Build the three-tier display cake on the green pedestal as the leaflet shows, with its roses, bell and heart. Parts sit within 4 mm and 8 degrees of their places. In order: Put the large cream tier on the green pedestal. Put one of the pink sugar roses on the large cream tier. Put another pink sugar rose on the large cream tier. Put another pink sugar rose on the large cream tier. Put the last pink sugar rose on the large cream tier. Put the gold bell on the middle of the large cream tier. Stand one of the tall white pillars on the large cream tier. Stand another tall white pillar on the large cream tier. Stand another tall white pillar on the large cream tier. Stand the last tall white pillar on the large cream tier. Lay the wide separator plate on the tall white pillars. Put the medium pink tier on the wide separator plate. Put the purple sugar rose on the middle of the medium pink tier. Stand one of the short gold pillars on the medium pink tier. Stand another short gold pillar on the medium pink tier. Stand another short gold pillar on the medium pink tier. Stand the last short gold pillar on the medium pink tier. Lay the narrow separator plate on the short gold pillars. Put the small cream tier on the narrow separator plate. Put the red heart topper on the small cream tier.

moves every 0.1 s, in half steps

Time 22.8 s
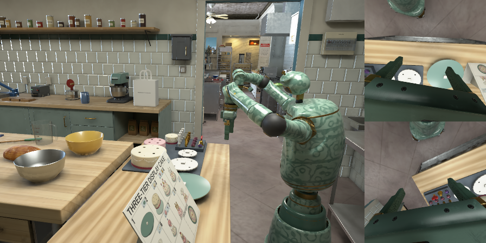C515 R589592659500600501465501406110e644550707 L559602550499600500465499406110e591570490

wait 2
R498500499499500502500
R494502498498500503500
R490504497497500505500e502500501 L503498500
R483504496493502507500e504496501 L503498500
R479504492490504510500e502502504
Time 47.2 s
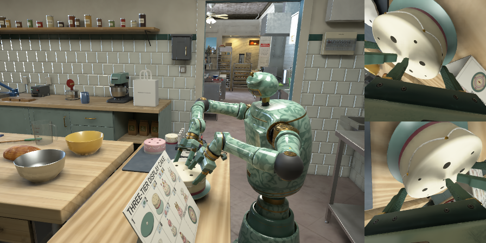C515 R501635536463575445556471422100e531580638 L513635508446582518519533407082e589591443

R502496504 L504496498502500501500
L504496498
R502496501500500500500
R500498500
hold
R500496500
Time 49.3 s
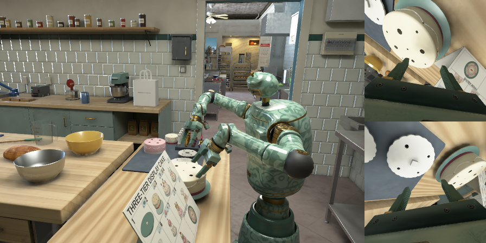C515 R507627591465581452558479421079e550575686 L516625502445581519517534407080e597589441

R517506608507498497497 L519504477500502500500
R518506606508498499500 L521506473
R517508608508498499496 L523506472500504500500
R517508608507500497500 L522508469
R518508609507500497497 L522508469498502499500
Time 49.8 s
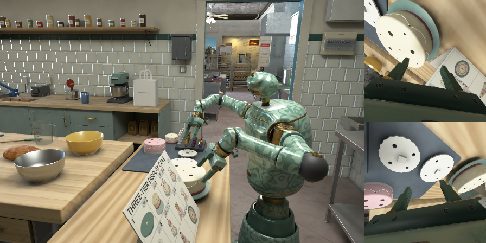C515 R511628620467584456559482421072e570582705 L522626495446581521515534407080e608590439

R517508610508498499500 L524508470498504499500
R517508608508498499497 L524506470500504500500
R517508608508498499500 L523506467
R515508609508500499496 L523508467500502500500
R517508610508500499500 L524508470500504500500
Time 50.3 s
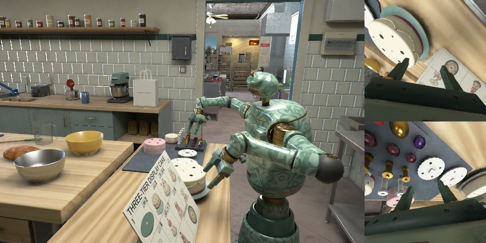C515 R516630649468586461560487421062e592589714 L528629487446582522512533407080e620591439

R517506610507498497497 L524506470e539510501
R515508609507498497500 L520506472500502500500
R515508609508500499497 L516506477500502500500
R516508612508500499500e542520500 L516506477498502499500
R516508612508498499496e533520499 L517504480
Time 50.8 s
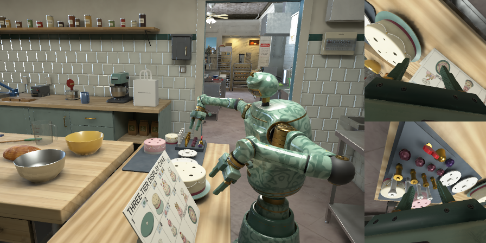C515 R520632678469589466561491421056e607595716 L533631480447582523510533406080e629593440

R515508609508498499500e527514497 L514504480500502500500
R517506608508500499497e518510498 L513504482
R517508610508500499500e513508499 L512504487500502500500
R515508609508500499497e506504499 L508502489
R514508611508500499500 L505500489
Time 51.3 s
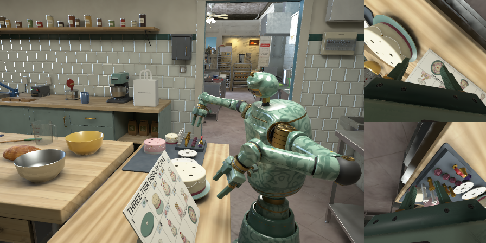C515 R524633708470591471562496422046e612597715 L537632475448582524508533406080e634594441

R517508608508500499500 L506502492
R516508598508500499500 L506502495
R512506583507500497496 L506500495500502500500
R509504560506500499500 L503500495
R505502541 L502500497
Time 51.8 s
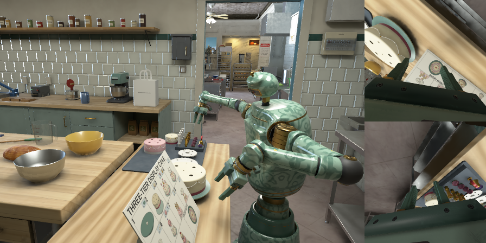C515 R527635731471592475563499422042e609596716 L538632474448582525507533406080e636594441

R504502525503500500500 L502500497
R504500515503500500500 L502500497
R501500508
R500500503
hold
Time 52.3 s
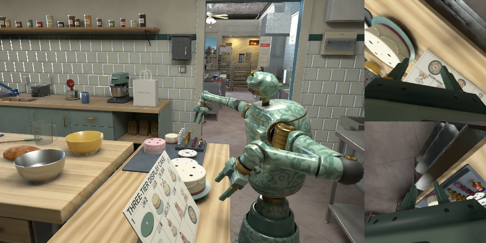C515 R527635735471593476563500422042e608595716 L538632473448582525508533406080e636594441

hold
hold
B501503500
B503513498
B507525496
B510537494
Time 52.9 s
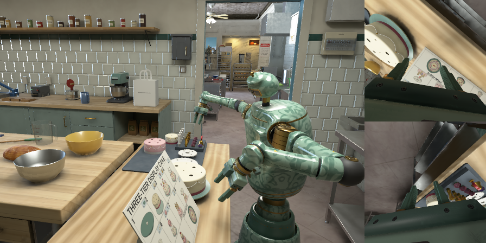C515 R528635732471593476562499422042e608595710 L537632470448582525507533406080e634594436

B513548492
B515555491
B516558491
B516559491
L501500498 B515555491
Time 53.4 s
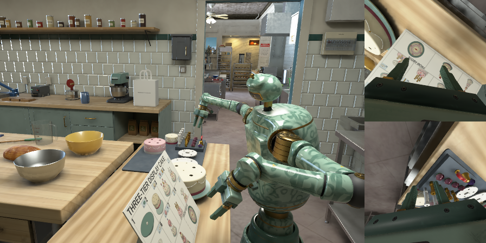C515 R525635703470593478560500420042e606595682 L526632442449582527504533406080e623594406

B513549492
B510539494
B507527496
B504514498
hold
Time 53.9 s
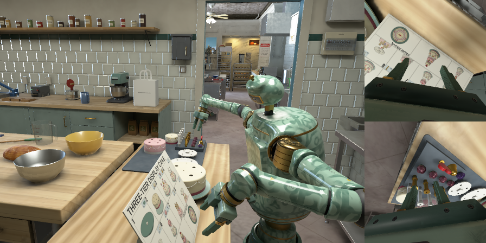C515 R524635687470593479558500419042e604595664 L520632425450582528502533406080e616594388

hold
hold
hold
hold
hold
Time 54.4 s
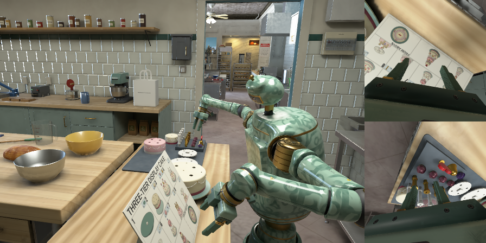C515 R524635687470593478558500419042e604595664 L520632425449582528502533406080e616594388

hold
hold
hold
R500506503
R501514506
R501518508499502502500
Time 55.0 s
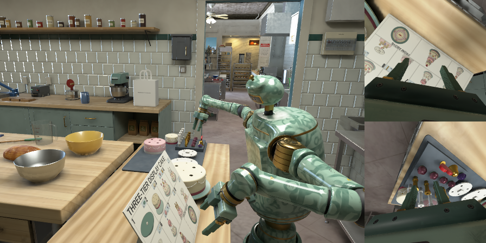C515 R524636688470593478558500419042e604595664 L520632425449582528502533406080e616594388

R501522508
R501532506
R500544503502500501500
R502548501
R503548500
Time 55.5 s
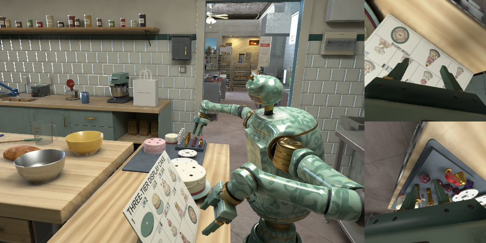C515 R524645689469593478558500418042e604596664 L520632425449582528502533406080e616594388

R503538500
R502524501
R500514500
R500510500
hold
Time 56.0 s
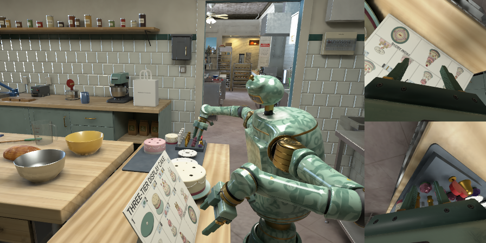C515 R524653689469593478558500418042e604596664 L520632425449582528502533406080e616594388

hold
R501498498500500500460
R501498498500500500460
R500500500500500500462
hold
